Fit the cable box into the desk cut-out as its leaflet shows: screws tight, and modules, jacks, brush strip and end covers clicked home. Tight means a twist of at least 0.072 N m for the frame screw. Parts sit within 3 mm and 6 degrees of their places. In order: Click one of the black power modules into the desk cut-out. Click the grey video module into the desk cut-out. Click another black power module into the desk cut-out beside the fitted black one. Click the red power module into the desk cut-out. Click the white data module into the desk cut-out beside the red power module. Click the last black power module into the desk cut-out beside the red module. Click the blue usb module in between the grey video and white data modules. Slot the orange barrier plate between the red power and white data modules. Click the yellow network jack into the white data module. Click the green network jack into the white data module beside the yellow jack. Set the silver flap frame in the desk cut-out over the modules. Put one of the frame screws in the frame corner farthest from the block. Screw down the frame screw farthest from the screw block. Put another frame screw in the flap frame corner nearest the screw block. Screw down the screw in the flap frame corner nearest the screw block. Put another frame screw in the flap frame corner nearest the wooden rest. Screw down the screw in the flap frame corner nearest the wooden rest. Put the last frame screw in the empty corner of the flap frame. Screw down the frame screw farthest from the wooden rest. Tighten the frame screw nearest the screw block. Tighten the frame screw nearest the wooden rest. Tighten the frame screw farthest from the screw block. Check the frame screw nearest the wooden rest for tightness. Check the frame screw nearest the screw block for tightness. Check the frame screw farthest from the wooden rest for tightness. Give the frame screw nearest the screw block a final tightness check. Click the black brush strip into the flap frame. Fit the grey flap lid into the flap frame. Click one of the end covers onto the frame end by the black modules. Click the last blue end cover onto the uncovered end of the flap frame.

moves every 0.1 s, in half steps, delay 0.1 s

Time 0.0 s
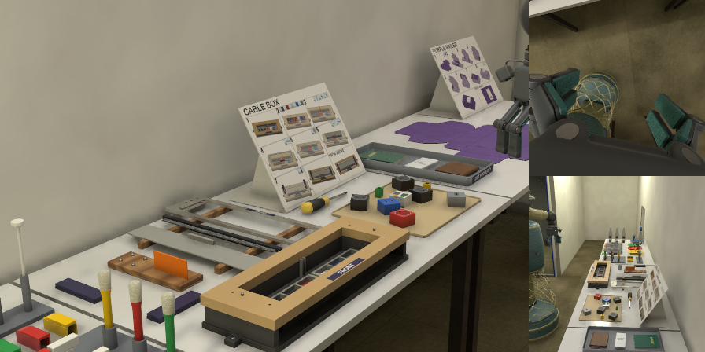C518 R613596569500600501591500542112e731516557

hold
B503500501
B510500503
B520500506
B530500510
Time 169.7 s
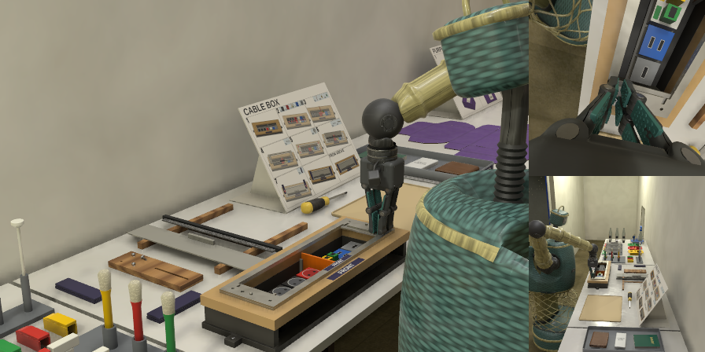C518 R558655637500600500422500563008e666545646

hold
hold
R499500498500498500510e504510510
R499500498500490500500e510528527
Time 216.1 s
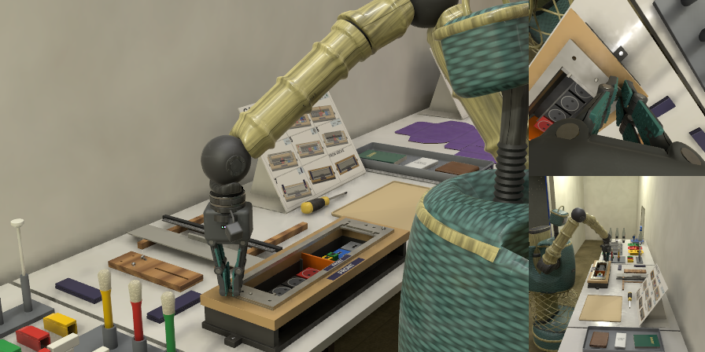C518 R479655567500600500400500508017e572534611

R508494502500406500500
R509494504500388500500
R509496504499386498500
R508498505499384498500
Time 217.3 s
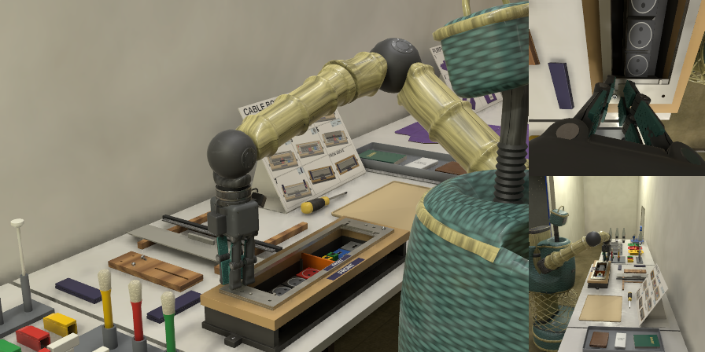C518 R481653571500600500567500426018e566573654

R492500505499396498500
R491500501499396498500
R490502499500396500500
R490502499500394500500
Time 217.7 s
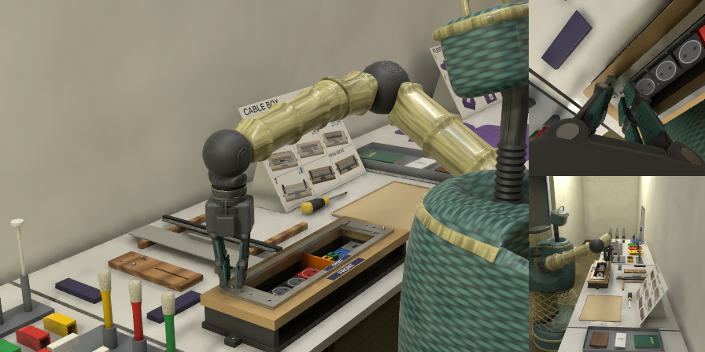C518 R479653572500600500600500496018e562586660

R491500496500394500500
R491502494499394498500
R493504493499396498500
R493506493498396501500
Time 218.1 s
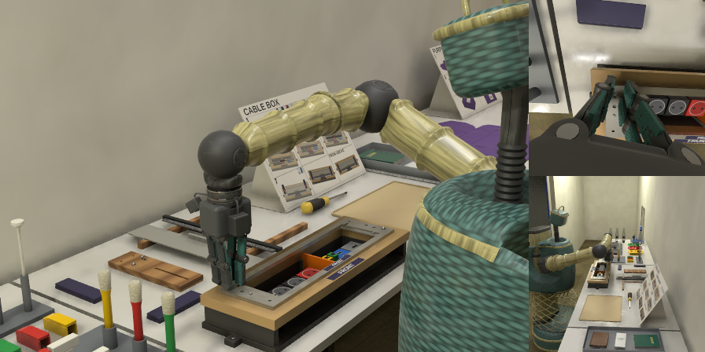C518 R478654571501600500572500570018e557597662

R496506490498396501500
R498504489500396500500
R498502489500394500500
R501500490500396500500
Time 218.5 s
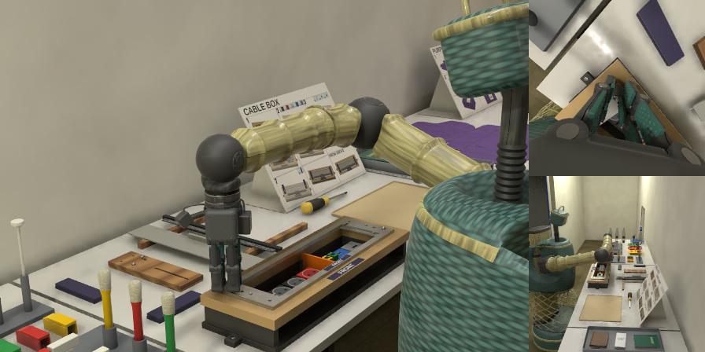C518 R477654569500600500490500599018e552608663

R502502492500416500483e486534500
R501500494500460500500
R498500501500512500500
R500500504500564500500
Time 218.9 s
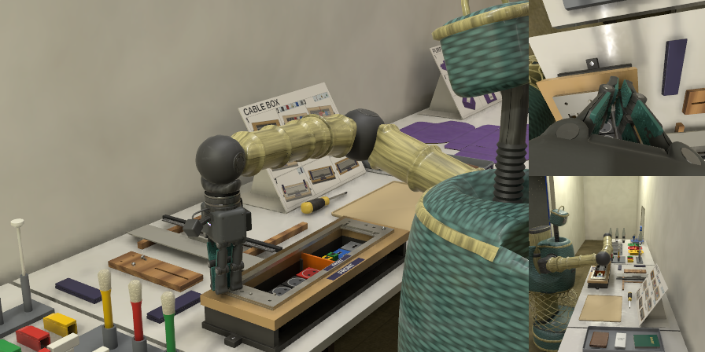C518 R477655568500600500459500591008e550612663

R500500507500596500500
R503500508502604499500
R504500507502606499500e516462499
R506500506502606499500e516464499
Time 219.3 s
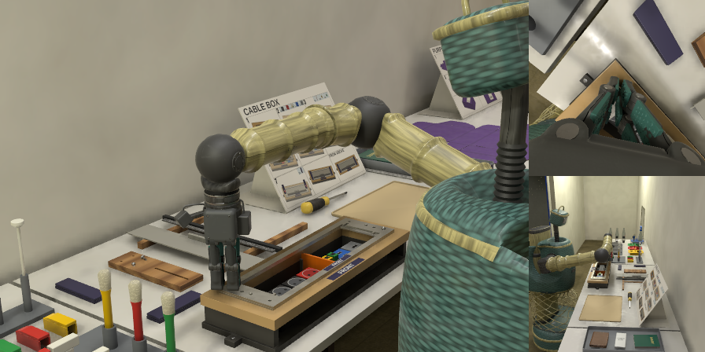C518 R477655571500600500532500595007e554604663

R508500505500608500500
R509500504500606500500
R511500502502606499500
R510500501502606499500
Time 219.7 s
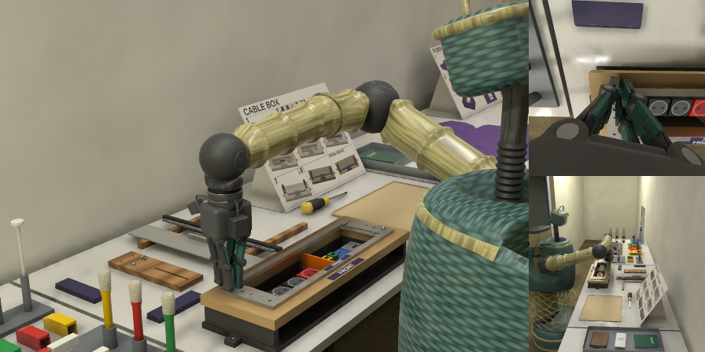C518 R478655572499600500586501551007e557597663

R511500498502606499500
R511500495500608500500
R510500494500606500500e517452482
R509500492500606500500
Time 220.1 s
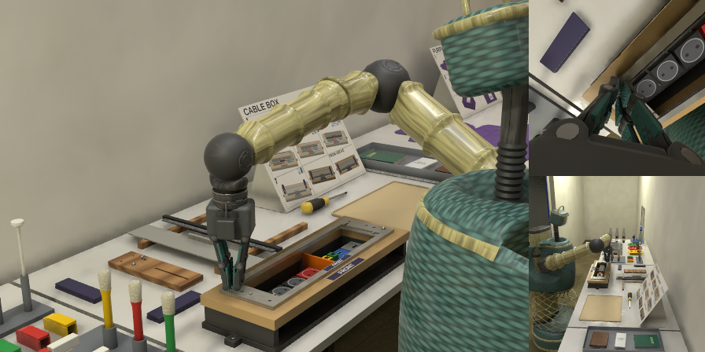C518 R480655572500600501593501464007e563583659

R508500490500608500500
R505500490500608500500
R504500488500608500500
R501500487500610500500
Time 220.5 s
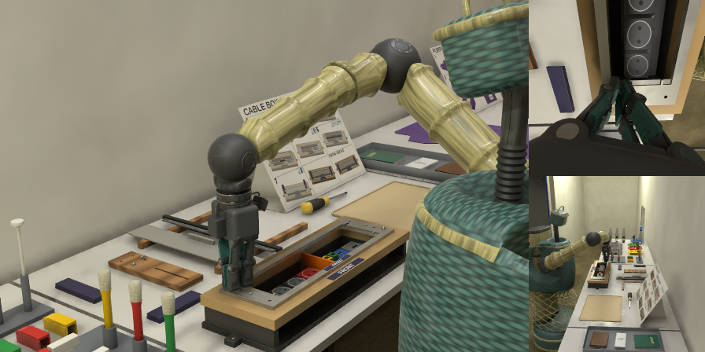C518 R482655571500600500538500407007e566570652

R500500488500612500500
R497500488501612502500
R495500489503612501500
R494500490502614499500
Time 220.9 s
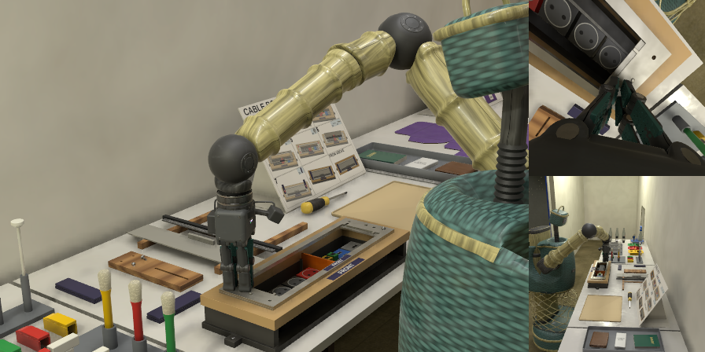C518 R482655568500600500456500410007e569555640

R490500492503616501500
R490500495503616501500
R489500498503616501500
R490498499503612501500
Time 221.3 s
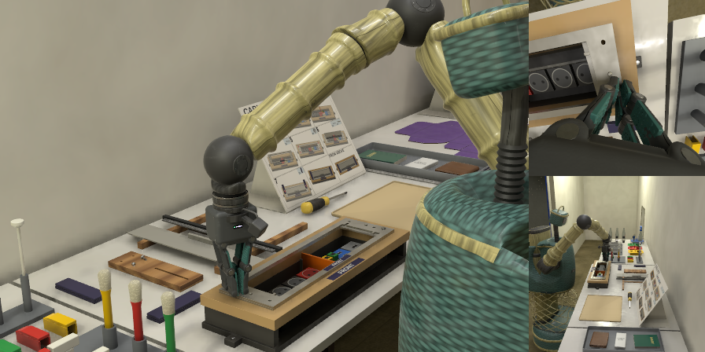C518 R480655567501600499406500467007e570545627

R493498500503578501500
R498498501503530501500
hold
R501498502
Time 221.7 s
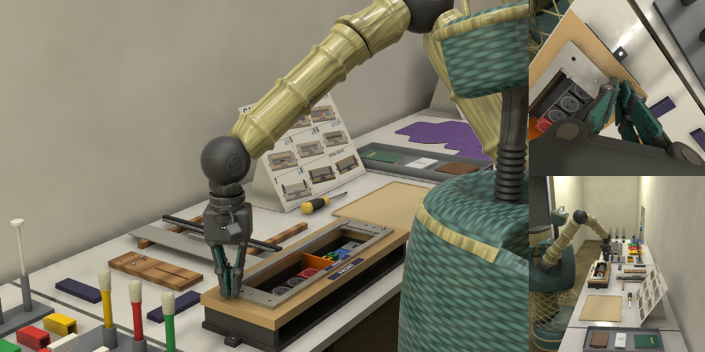C518 R479655566500600500401500512007e571537614

R501498502502500499511
hold
Re499506513
R500498500500498500500
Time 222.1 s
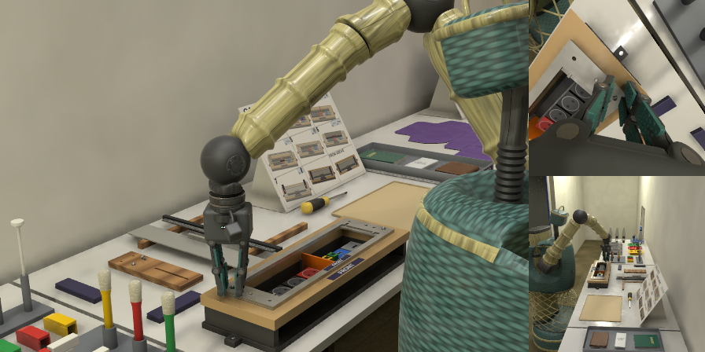C518 R479655567500600500401500512018e571536614

hold
hold
hold
hold
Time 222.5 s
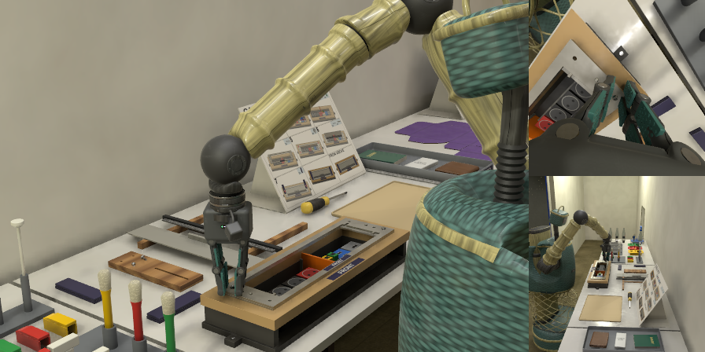C518 R479654567500600500401500512018e571537616

R498478504500496500500
R493458511500490500500
R480462532500476500500
R465480553500458500500
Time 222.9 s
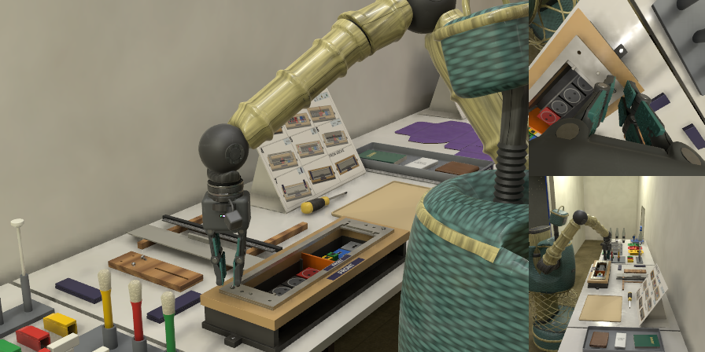C518 R478649569500600500400500506018e573537617

R453500572500442500500
R446512586500432500500
R442518591498428501500
R443520590498426501500
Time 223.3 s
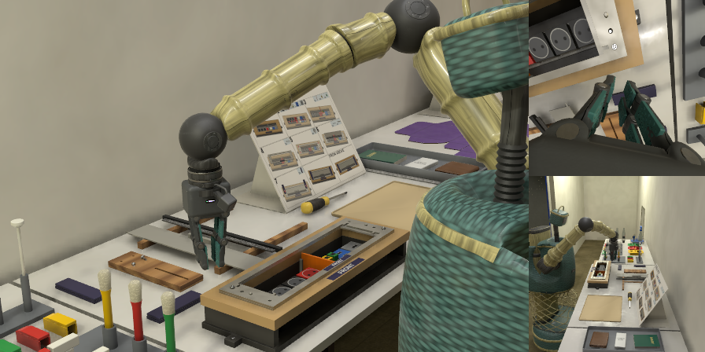C518 R465649588500600500411500455018e568553637

R442520591500426500500
R441518590501426502500
R441520590501426502500
R443518590501426502500
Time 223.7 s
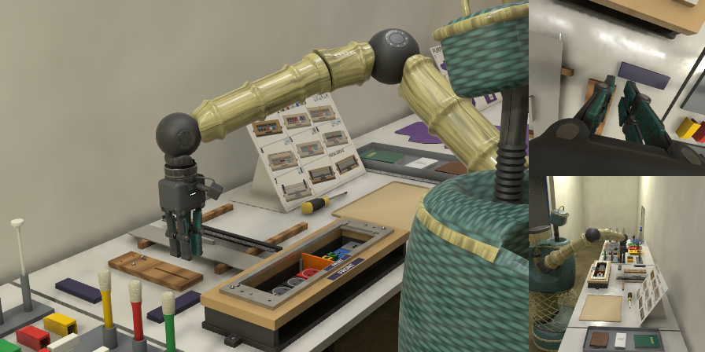C518 R452653608500600499450500414018e562571650

R442518588501426502500
R441518590501426502500
R443518586500430500500
R448516578501434502500
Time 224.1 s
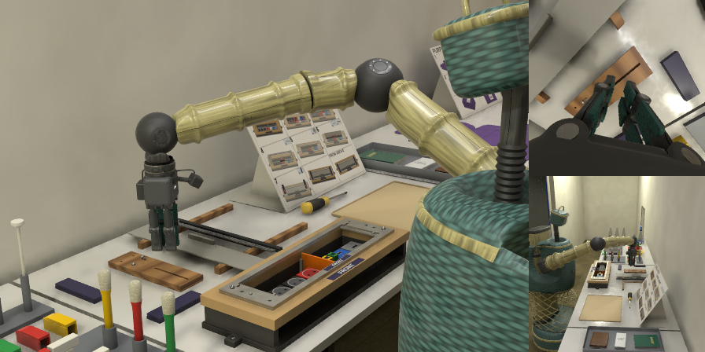C518 R439657628501600499503499400018e555587656

R454512567501444502500
R465508550501458502500
R479510530501474502500
R488510515501486502500
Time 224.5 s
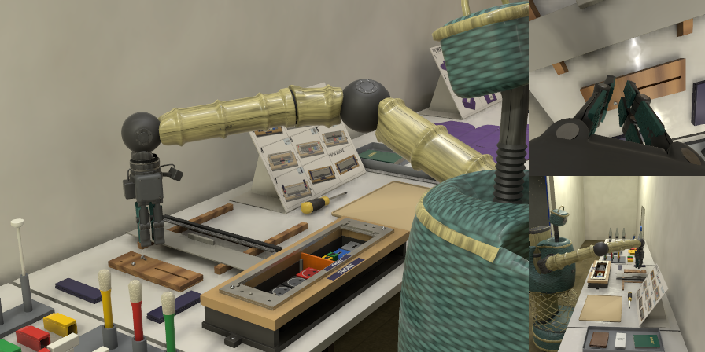C518 R432660640501600499535499406018e551596656

R494506506
R497500499501498502500
R499498498
hold
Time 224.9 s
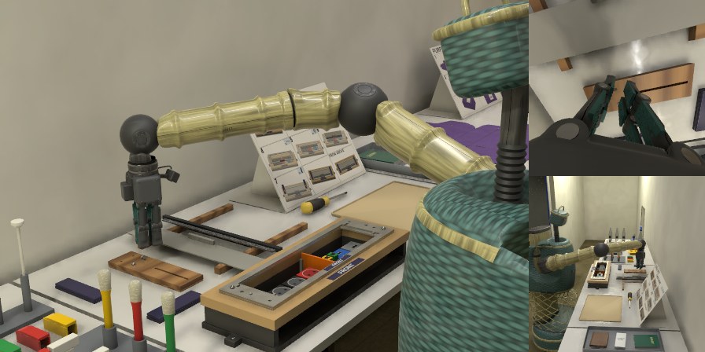C518 R431661640500600500538500407018e550597656

hold
hold
hold
hold
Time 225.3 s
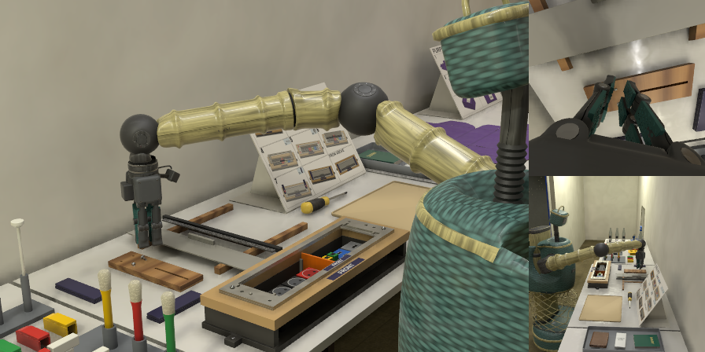C518 R431661641500600500538500407018e550597656

hold
R502514499
R502530499
R500536500
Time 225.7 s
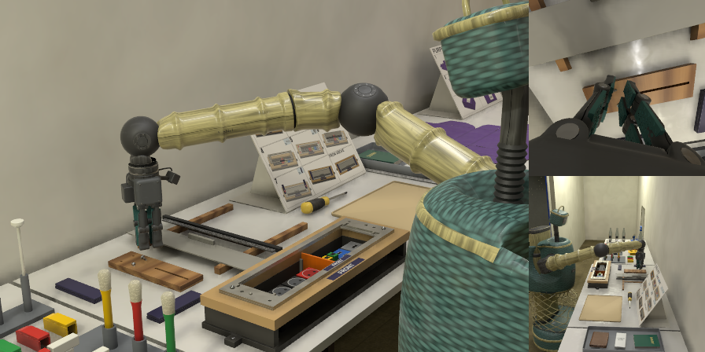C518 R431664640500600500538500407018e550598657

R499530498
R501522497
R500516500
R500516500
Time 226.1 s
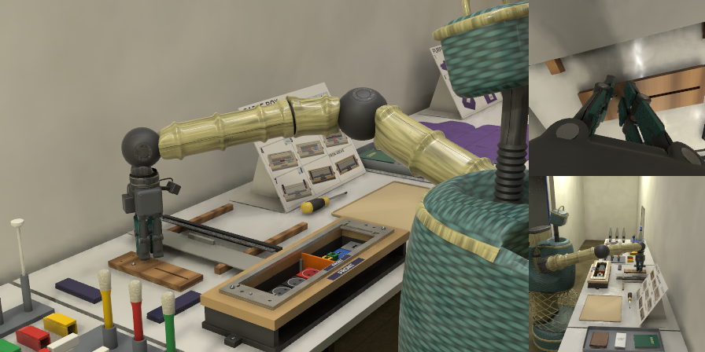C518 R431668641499600500538500407019e550600658

R501514497501500497482
hold
hold
hold
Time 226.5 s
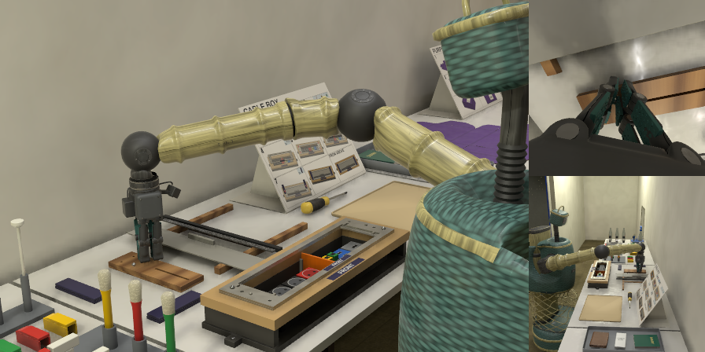C518 R431670640500600500538500407008e549600658

hold
R500500500
hold
hold
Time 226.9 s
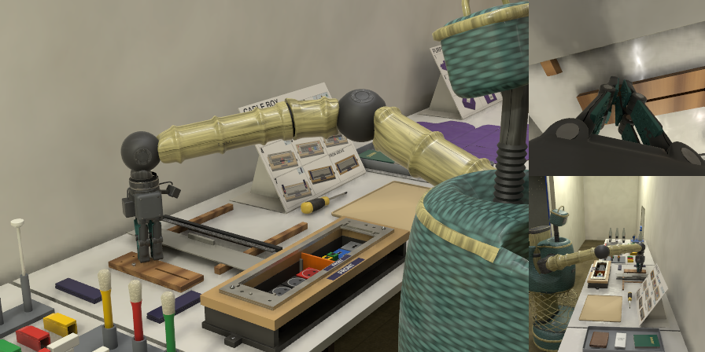C518 R431670640500600500538500407007e549600658

R500500500500500500510
hold
hold
hold
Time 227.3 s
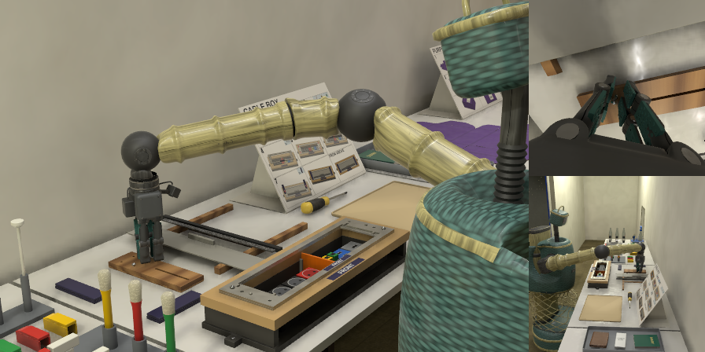C518 R431670640500600500538500407018e549600658

hold
R501502497
hold
hold
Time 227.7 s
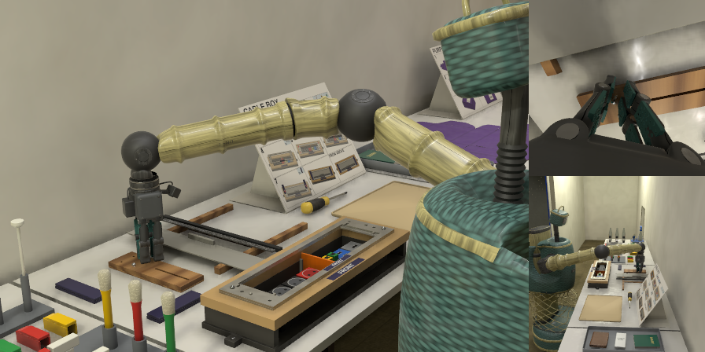C518 R431670640500600500538500407018e550600658

R500502500500500500483
hold
hold
R501500497
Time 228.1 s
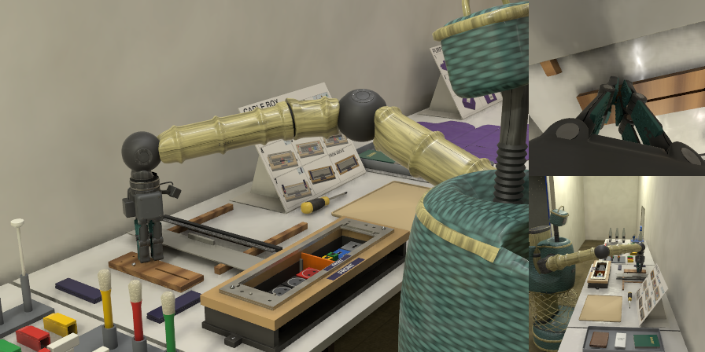C518 R431670640500600500537500407008e550600658

hold
hold
hold
hold
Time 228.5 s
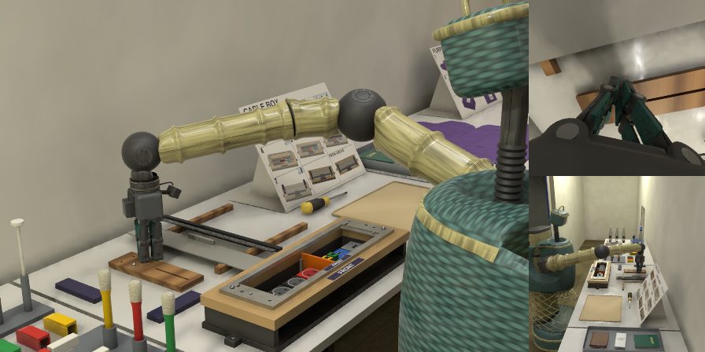C518 R431670640500600500538500407007e550600658

R500476500
R503452501
R514436503500492500500
R528436506500480500500
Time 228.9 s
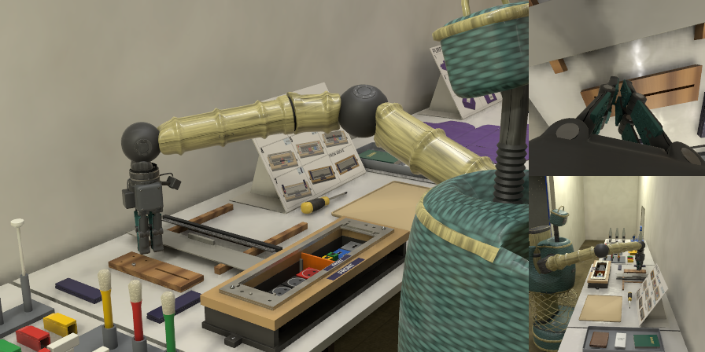C518 R432663640500600500538500408007e550598657

R554452511499462498500
R580472514497446499500
R594488518497436499500
R603494520499430498500
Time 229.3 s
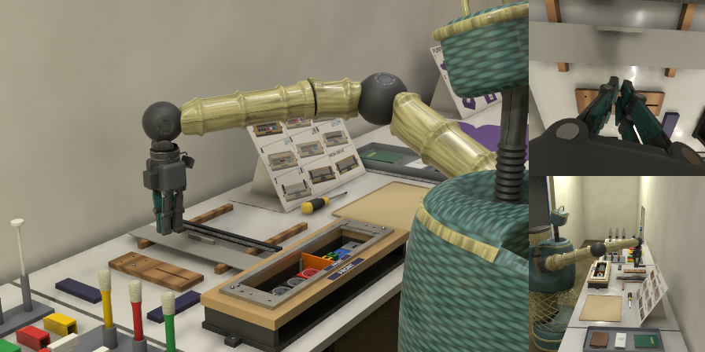C518 R448654644499600500571501430007e567593667

R602498519499428498500
R603498520499428498500
R603498520499430498500
R603498520499430498500
